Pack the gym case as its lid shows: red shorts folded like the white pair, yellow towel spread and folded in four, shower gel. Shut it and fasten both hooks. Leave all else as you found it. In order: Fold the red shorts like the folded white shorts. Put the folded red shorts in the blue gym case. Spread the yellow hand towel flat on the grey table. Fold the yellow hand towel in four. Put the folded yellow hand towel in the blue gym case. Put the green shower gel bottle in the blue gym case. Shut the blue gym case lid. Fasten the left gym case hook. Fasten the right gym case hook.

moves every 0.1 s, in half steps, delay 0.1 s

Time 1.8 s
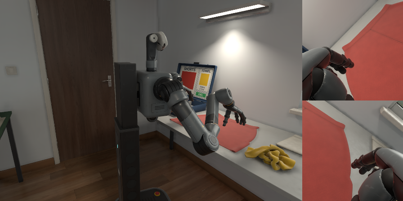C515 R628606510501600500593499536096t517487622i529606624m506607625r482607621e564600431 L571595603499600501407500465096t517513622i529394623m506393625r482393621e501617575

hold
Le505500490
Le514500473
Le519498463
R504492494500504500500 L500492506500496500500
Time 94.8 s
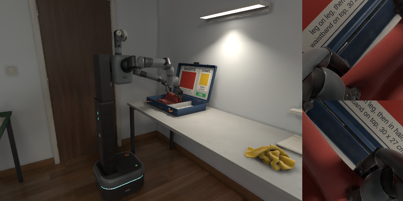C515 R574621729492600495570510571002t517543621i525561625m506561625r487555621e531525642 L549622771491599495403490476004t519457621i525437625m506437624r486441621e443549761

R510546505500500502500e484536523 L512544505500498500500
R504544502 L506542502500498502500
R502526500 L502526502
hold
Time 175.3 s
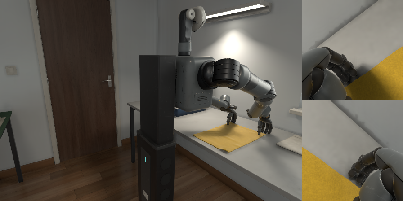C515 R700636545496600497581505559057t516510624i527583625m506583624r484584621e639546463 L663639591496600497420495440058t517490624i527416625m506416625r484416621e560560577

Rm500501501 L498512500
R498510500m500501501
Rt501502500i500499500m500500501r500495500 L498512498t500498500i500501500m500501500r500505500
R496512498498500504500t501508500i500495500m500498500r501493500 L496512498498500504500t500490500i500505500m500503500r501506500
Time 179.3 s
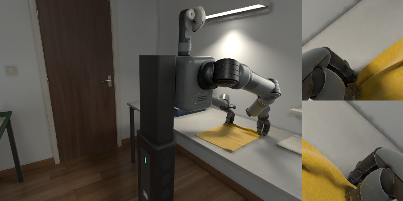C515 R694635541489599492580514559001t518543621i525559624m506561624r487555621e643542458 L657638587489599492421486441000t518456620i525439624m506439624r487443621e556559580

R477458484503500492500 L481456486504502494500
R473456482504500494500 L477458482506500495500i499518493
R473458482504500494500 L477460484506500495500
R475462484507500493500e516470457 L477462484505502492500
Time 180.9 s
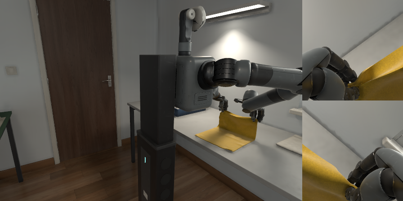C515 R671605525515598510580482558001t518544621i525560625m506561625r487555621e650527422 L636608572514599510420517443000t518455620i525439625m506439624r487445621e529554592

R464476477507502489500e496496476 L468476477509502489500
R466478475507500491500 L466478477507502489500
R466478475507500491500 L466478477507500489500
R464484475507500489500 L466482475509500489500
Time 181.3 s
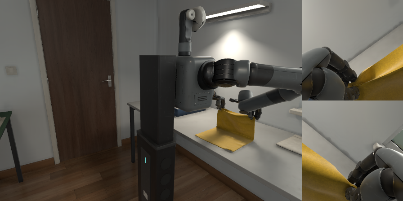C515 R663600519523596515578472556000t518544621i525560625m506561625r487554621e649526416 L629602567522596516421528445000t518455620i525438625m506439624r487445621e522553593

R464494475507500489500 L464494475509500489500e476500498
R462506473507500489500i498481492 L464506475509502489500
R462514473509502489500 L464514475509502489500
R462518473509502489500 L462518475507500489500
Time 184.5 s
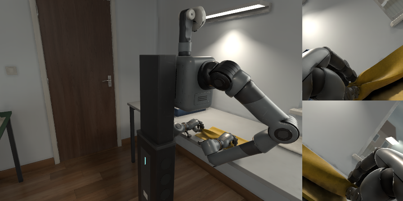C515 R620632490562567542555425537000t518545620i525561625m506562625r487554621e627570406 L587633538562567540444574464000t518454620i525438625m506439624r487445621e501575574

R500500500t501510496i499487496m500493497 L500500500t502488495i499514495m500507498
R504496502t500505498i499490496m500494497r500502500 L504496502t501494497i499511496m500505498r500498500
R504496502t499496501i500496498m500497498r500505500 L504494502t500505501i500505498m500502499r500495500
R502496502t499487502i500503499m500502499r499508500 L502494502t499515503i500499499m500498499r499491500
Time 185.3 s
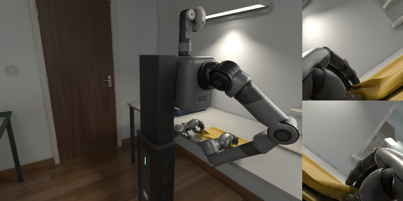C515 R620631490562566542555425537022t516527624i525565624m506565624r486565621e627571405 L588632539563566541445575464022t517473623i525435624m506435624r486434621e501575574

R504496502t500500499i500501500m500502500r500502500 L502496502t500501500i500497500m500498500r500498500
R502496502t500495500i501506500m500507500r499507500 L502494502t500506500i501493500m500493500r499493500
R500496500t500499500i500502500m500502500r500502500 L500494500t500502500i500497500m500497500r500498500
R489496491t500495500i501506500m500505500r500505500 L489496493498500502500t500505500i500495500m500495500r500495500
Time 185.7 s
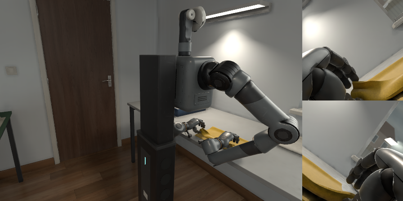C515 R620630490562566542555425537029t517524623i526569624m506570624r485570621e627570405 L588631539563566541445575464030t517477623i526430624m506430624r485430621e501575575

R477496484498500502500t500498500i500502500m500502500r500502500 L475498486t500502500i500498500m500498500r500498500
R470496479t500496500i500503500m500503500r500503500e483506483 L469498481500500502500t500503500i500498500m500498500r500497500
R470496479500500502500i500502500m500502500r500502500e476508474 L467498481500500502500t500502500i500498500m500498500
R470498479498500502500m500502500r500502500 L469498481498500504500
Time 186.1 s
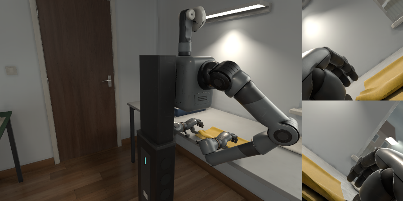C515 R615629487561567541556426537036t517521624i526573625m506573624r485573621e625571403 L583631536562567540444574464036t517480623i526427624m506427624r485426621e499574574

R469498481498500504500t500498500i500502500m500502500 L469498481498500504500r500499500
R471498482r500501500e480506480 L469498483498500502500t500501500
R475494482498498504500t500498500i500502500m500502500r500502500e478500470 L473496488498500504500t500503500i500498500m500497500r500497500
R495478486493492507500t500498500i500502500m500502500r500502500 L488478503495508510500
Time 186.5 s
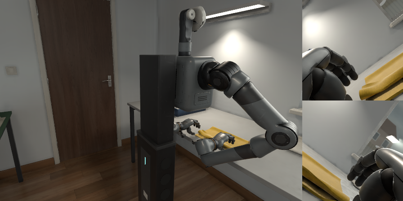C515 R609629483560569540558428538040t516519624i526575625m506575624r485575621e621572398 L576630532561569539442572462039t517481623i526425624m506425624r485425621e496574573

R521462494491486513500t500498500i500502500m500502500r500503500 L502460520491514513500t500503500i500497500r500497500
R532456499489484515500t500497500i500503500m500503500r500503500 L511452531491516517500t500503500i500497500m500497500r500497500e497422560
R532454499489484515500 L513450531491518517500
R530452497489482515500t500496500i500504500m500504500r500504500 L511448531491518517500t500504500i500497500m500497500r500497500
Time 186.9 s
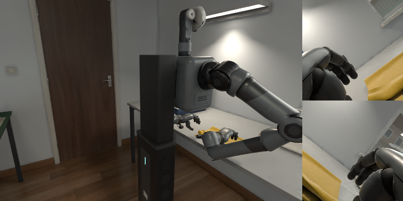C515 R613620481547579540560438551046t516516624i526578625m506578624r485578621e627556389 L577621537555579527429561465047t516485623i526422624m506421624r485421621e493558584

R530452497487482515500t500498500i500502500m500502500r500502500 L508448529493518517500t500503500
R530452497487482513500t500496500i500504500m500504500r500504500 L510448529493518517500t500504500i500496500m500496500r500496500
R528456496489484513500 L512454527495516516500m500497500
R516474497493490507500 L507472517497510510500
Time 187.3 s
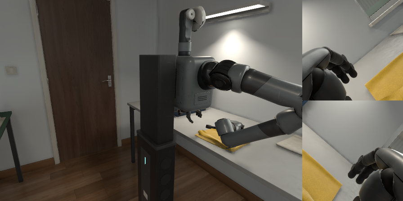C515 R619610480533587537558451564054t516512624i527582625m506582624r484582621e630535381 L579610543546587516417549473054t516489623i527418624m506418624r484418621e491536591

L502490504
R500498500500500500500 L500498500
L500500500500500498500
hold
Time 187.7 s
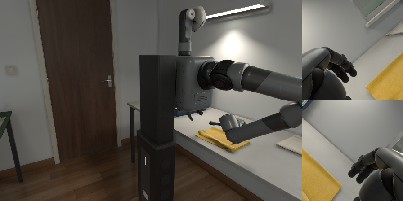C515 R620609480532588536558452566055t516511624i527583625m506583624r484583621e629533381 L579609544545588515416548474056t516489623i527417624m506417624r484417621e491533592

hold
R507506515498492502500t501504500i500497500m500497500r500497500 L508506495498498502500t500502500i500498500m500498500r500498500
R514510529494482501500t501506500i500495500m500495500r500495500 L517510489498496504500t500508500i501492500m500492500r499492500
R517512534494480503500 L523512488498494506500t500513500i501487500m500487500r499487500
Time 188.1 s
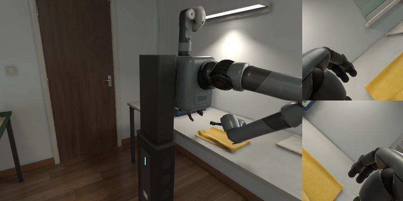C515 R621610482530588537555453569053t517513624i527581625m506582624r484582621e630532381 L580610543545588514416547472057t516490623i527416624m506416624r484416621e491535592

R517512534494480503500t500505500i500495500m500495500r500495500e518490522 L523512488498494506500t500514500m500486500r499487500
R515510533494480503500t500504500i500495500m500495500r500495500 L523510486498494506500i501491500r499491500
R515510533494478503500i500495500m500495500r500495500 L521510486498494506500
R515510533494478503500t500503500i500495500m500495500r500495500 L521512486498494506500
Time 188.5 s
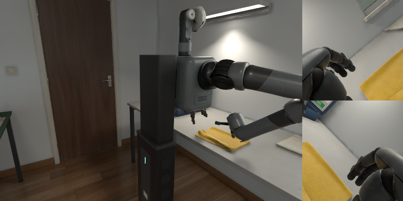C515 R624613491521591536543459580039t517519624i526574625m506575624r485575621e634530386 L586613540540591515416542467087t516505623i528402624m506401624r483401621e496546591

R515512531494480503500t500504500i500495500m500495500r500495500 L521512486498494506500e528536496
R517512534494480501500i500495500m500495500r500495500 L523512488498494504500
R517510534494480501500t500504500i500495500m500495500r500495500 L521512488500496506500
R515510533494480503500t500504500i500495500m500495500r500495500 L521510486498496506500
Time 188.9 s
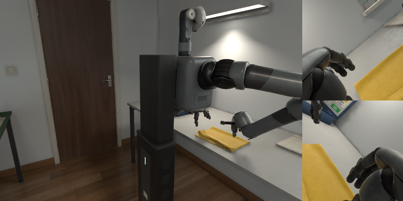C515 R627615497515593534532463587031t517522624i526569625m506569624r485569621e637530390 L590616537536592515416539463088t516505623i528401624m506401624r483401621e501552590

R515510533496480504500t500504500i500495500m500495500r500495500 L521510486498494506500
R515510533496480504500t500505500i500495500m500495500r500495500e518500530 L521512486498494504500
R515512533494480503500t500505500i500495500m500495500r500495500 L523512486498494504500
R513514533494478503500t500505500i500495500m500495500r500495500 L523510488498494506500
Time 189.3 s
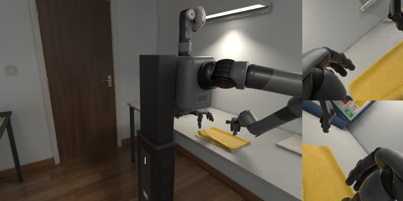C515 R631618505507595531517468593019t517528624i525563625m506563625r486563621e642530397 L595618534531594514416534458088t516505623i528401624m506401624r483401621e507561587

R512516529494480501500t500505500i500495500m500495500r500495500 L521512488498496506500
R508520525494480500500t500505500i500495500m500495500r500495500 L521512486498496506500
R504524522494478500500t500505500i500495500m500495500r500495500 L519512486498494506500
R502526520494478501500t500505500i499495500m500495500r500495500 L515516489498494504500
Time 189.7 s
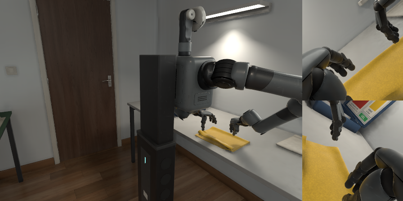C515 R633622511502596527504472596008t517533624i524558625m506558625r486558621e643533401 L599621531527595514416530455088t516505623i528401624m506401624r483401621e511566584

R502526520494480500500t500505500i499494500m500495500r500495500 L511520491498496504500
R502526520494480500500t499505500m500496500 L505524492498496504500e515514491
R502526522496480500500t499505500 L502526496498496504500e513512491
R502526522496480500500t500503499i500497499 L504528496498496504500e509514489
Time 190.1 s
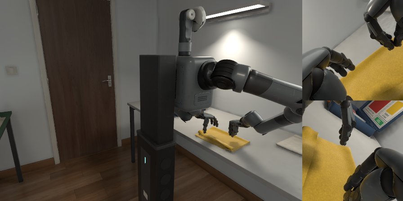C515 R633629516497597522486477596000t517539624i524552625m506552625r487552621e642546405 L601627529523596513417526451088t516505623i528401624m506401624r483401621e515571581

R502524520494482500500t502513495i499492497m500496498r500499500 L504526494498496504500e507512489
R503514512496488500500t503521491i499488494m500494497 L502514496
R502504504t502517494i499490496 L500504500500498500500
Rt501507498i500495498m500498499
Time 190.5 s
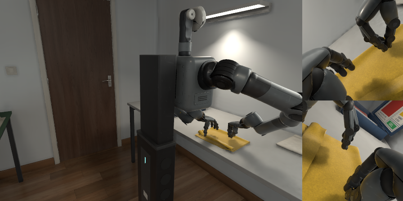C515 R633632519495598519477480595000t516542623i524551625m506550624r487551621e641550409 L602630529521597512417524449088t516505623i528401624m506401624r483401621e516573580

Rt501500499i500499499m500500501
Rt501500499m500501500
Rm500500499
Ri500498500 L498502500
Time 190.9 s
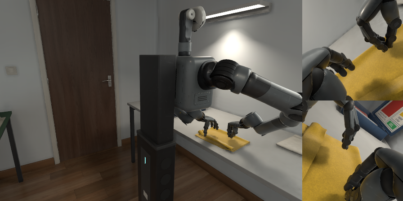C515 R633632518496598519478480595000t516541622i524552624m506551624r487551621e641550409 L602630529521597513418525449088t516505623i528401624m506401624r483401621e516573579

R500500500m500499500 L492514495
L487526493
Ri500498499 L490530495
L498524498
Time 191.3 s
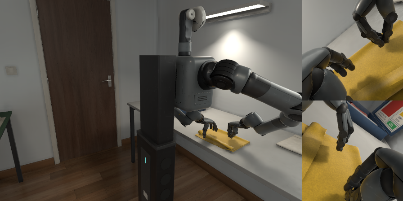C515 R633632518496598519478480595000t516540622i524552625m506550624r487551621e641550409 L600634528521597513418525449088t516505623i528401624m506401624r483401621e515574578

L502516500
L502512502t501500500
L500510502
L498506502502500500500
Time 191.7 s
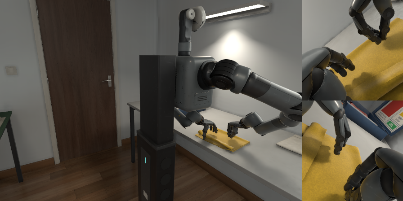C515 R633632518496598520478480595000t516540622i524552625m506550624r487551621e641550409 L600636527521597512417524449088t515506623i528401624m506401624r483401621e515575578

Lt503500500
hold
hold
R500506500 Lt503500501
R500516500t501503500i500497499
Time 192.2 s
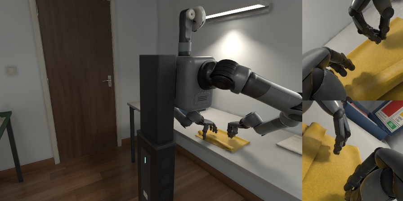C515 R633632518496598519478480595000t516540622i524552625m506550624r487551621e641550409 L600636527520597512417524449088t516506623i528401624m506401624r483401621e515575578

R500522500 Lt503500501
R500518502
R498510500i500496499r500496500
R500504500t502514495i499489496m500496498
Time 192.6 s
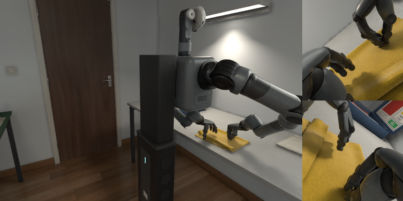C515 R633636519496598519478480595000t517541623i524552625m506550624r487551621e640553409 L600636527520597512417524449087t516505624i528401624m506401624r483401621e515575578

R500504500t504525489i499483493m500493496
Rt505530485i498480491m500491495 Lt503501499
R504502502t505528486
R509500507
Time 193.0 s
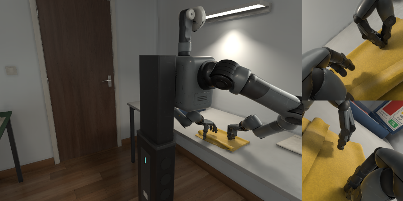C515 R633636519496598519478480595000t516544622i524551625m506549624r487548621e640554410 L600636527520597512417524449087t517505624i528401624m506401624r483401621e515575578

R513500509 Lt503501499
R513502509 L500504500
R513502509 Lt503501500
R515500511 L500506500
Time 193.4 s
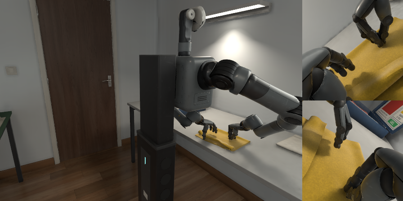C515 R636636520495598519477480595000t515544622i524550625m506549624r487547621e640554411 L600636527520597512417524449088t518506623i528401624m506401624r483401621e515575578

R515500509
R513502509 L500506502t501500500
R509502507
hold
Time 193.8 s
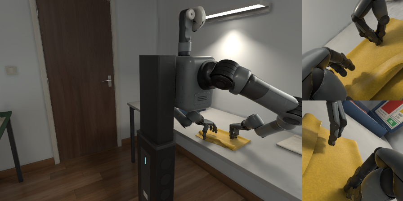C515 R638636522495598519478480595000t515544622i524550625m506549624r487547621e640555413 L600636527520597512417524449088t518506623i528401624m506401624r483401621e515575578

Lt500501501
hold
hold
Lt500501500
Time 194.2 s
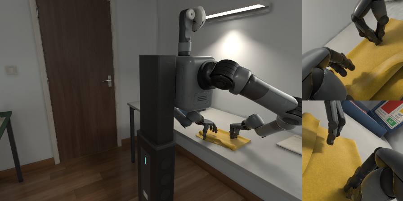C515 R639636522496598519478480595000t515544622i524550625m506549624r487547621e640555413 L600636527521597512417524449087t518505624i528401624m506401624r483401621e515575578

hold
hold
Lt499502499
hold
R502504502
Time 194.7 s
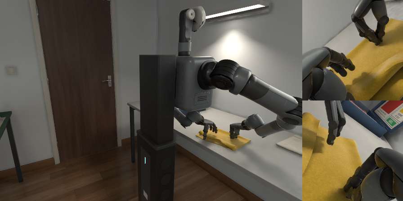C515 R639636522496598520478480595000t515545622i524550625m506549624r487547621e640555413 L600636527521597512417524449088t517505624i528401624m506401624r483401621e515575578

R502506502
Lt499502499
hold
R500506502
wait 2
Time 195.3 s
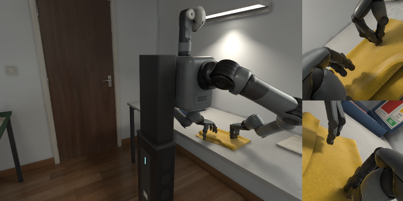C515 R639637523496598520478480595000t515545622i524550625m506549624r487547621e640556413 L600636527521597512417524449088t517506623i528401624m506401624r483401621e515575578

L504492502495498508500
L510480501491494517500
R500506500 L520480498486492523500t499501500
L529488492484492527500t500499500
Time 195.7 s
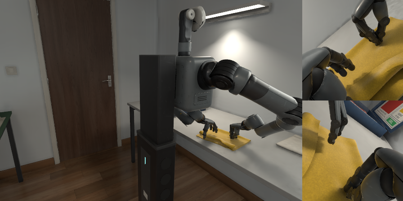C515 R639637523496598520478480595000t515545622i524550625m506549624r487547621e640556413 L601634527514599509417517446089t517507623i528401624m506401624r483401621e516575578

L529498490482492527500e541508491
L523506492482492525500
L514512495486492519500
R500508500 L506514497491494511500
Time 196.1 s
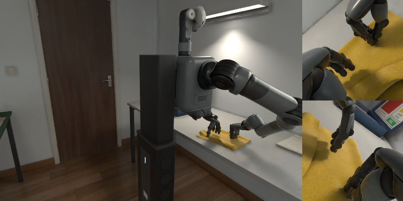C515 R639637523496598520478480595000t515545622i524550625m506549624r487547621e640556413 L606633525494600496420493440088t516506623i528401624m506401624r483401621e524577576

R500506500 L502508498
hold
hold
hold
hold
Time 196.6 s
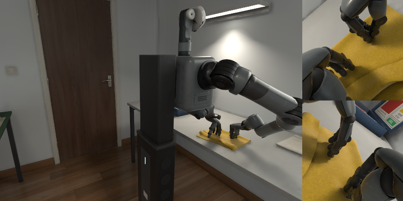C515 R639637523496598520478480595000t515545622i524550625m506549624r487547621e640556413 L606635525490599492422487439088t516506623i528401624m506401624r483401621e525578575

L502502502
hold
L502502502
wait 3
L502500500500498502500
L500500498498498502500
L495500494
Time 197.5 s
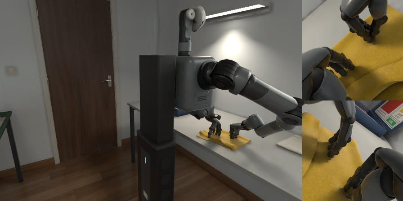C515 R639637523496598520478480595000t515545622i524550625m506549624r487547621e640556413 L607635525489599492422487438088t516506623i528401624m506401624r483401621e525578574

L489502489
L483502485
L477502482
L477502482
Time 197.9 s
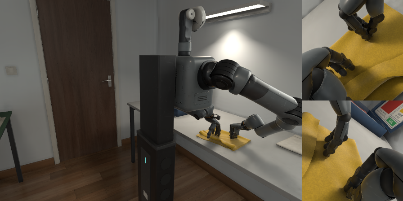C515 R639637523496598520478480595000t515545622i524550625m506549624r487547621e640556413 L604635523489599491423486438089t516506623i528401624m506400624r483401621e524579574

L477504482m500501500
L476504480
L476504480t500500501m500502501
L477502482
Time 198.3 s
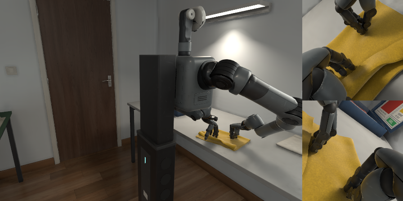C515 R639637523496598520478480595000t515545622i524550625m506549624r487547621e640556413 L598636518490599491423486438089t516506623i528401624m506400624r483401621e521580572

L477500482i500501501
L475500482500500502500m500503500
L475500482i500502501m500504500
L477500482m500504500
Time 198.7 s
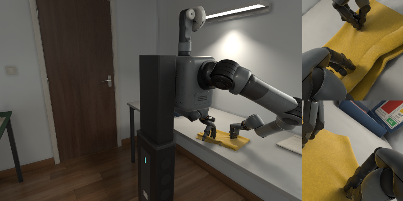C515 R639637523496598520477480595000t515545622i524550625m506549624r487547621e640556413 L594635514489599491423486438090t516506624i528400625m506399625r483401621e519581570

L477500482
L477500482
L477500482i500501500
L477500482
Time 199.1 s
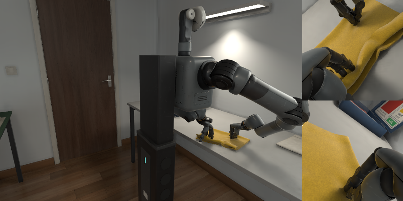C515 R639637523496598520477480595000t515545622i524550625m506549624r487547621e640556413 L589635510489599491423486438087t516506624i528401625m506402625r483401621e517583569

L477500482m500501500
L478502480m500499500
L478502480
L477502482i500500499
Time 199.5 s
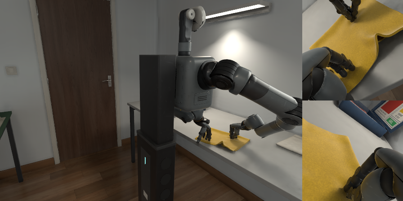C515 R639637523496598520477480595000t515545622i524550625m506549624r487547621e640556413 L583635506489599491423486438087t516506624i528402625m506403625r483401621e514584566

L479502484
L487504489i500499500
L496502496
hold
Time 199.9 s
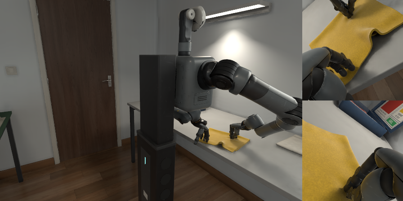C515 R639637523496598520478480595000t515545622i524550625m506549624r487547621e640556413 L579635502489599491423486438088t516506624i528401625m506401625r483401621e512585564

hold
R502498498498498500500r500501500 L508472505504508496500t500499500i500502500m500503500r500502500
R504488498496498500500t504513493i500495498m500502499r499509501 L515446509507518491500t500493500i499508500m500508500r501508500
R504482498496496500500t502488501i501514501m500520502r498522502 L519446508507522489500t500490500i499511500m500512500r501511500e522484528
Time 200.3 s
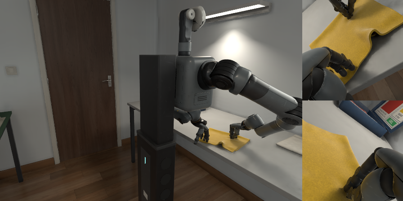C515 R639636522496598519477481595000t515545622i524550625m506549624r487548621e641554414 L580631503491599494420489441086t516505624i528403625m506402625r483402621e513584566

R502478498t500469502i503529500m500531501r497533501 L524458502505524490500t500490500i499511500m500512500r501511500e528484526
R502478498496496500500i503528499r498524500 L530472498502528494500t500491500i499510500m500510500r501510500
R504478496t500475501i502520499r499512498 L537484495500530498500t500492500i500504500m500505500r500504500
R504478498496496500500i501509499m500506499r499506498 L541490493500530498500t500499500i500504500m500503500r500504500
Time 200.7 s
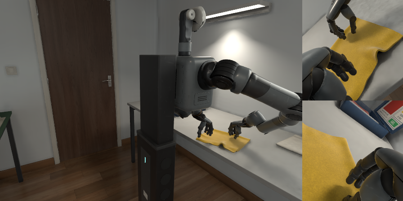C515 R640632522496599516475483595036t516522624i526573625m506576625r485577623e643550414 L585624504496600498411496456063t517494624i527415625m506415625r484414621e518581571

R504478498 L541492493500530498500t500499500
R508482497498494500500 L541492493500530498500t500499500
R514488495498492500500m500501500r500501500 L541490493500532498500e536476523
R519492494498490500500 L539490491500532498500e536474523
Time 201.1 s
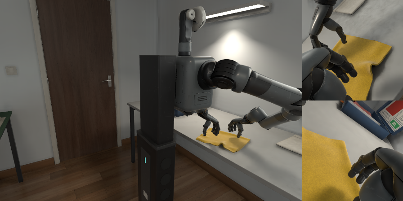C515 R641627521496599514472485595054t517512624i527582625m506581624r484582621e644546414 L594622502497600499403497477057t517491624i527418625m506418625r484417621e525578575

R519494494498490500500 L539490491500530498500t500502500e533476519
R518496496498490500500 L539490493498530498500t500496499i500503499m500502499e531476517
R518494496498490500500 L539492493498530498500t500500499i500500499m500501500
R519494494498490500500 L541492493500530498500t500497500i500502500m500501500
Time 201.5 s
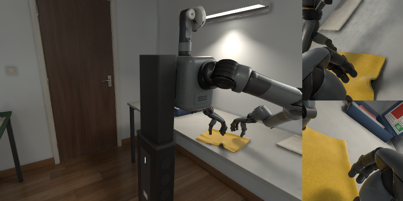C515 R645626520495599512464487592055t517511624i527582625m506582624r484582621e645546415 L604620500498600500400498504053t517489624i527420625m506419624r484418621e534571580

R521494494498490500500 L539492493500532498500t500501500i500498500m500499500
R521494494498490500500 L537496491500532498500m500499500
R521494494500490500500 L533504491500530500500
R518494496500490500500 L529510488500530502500
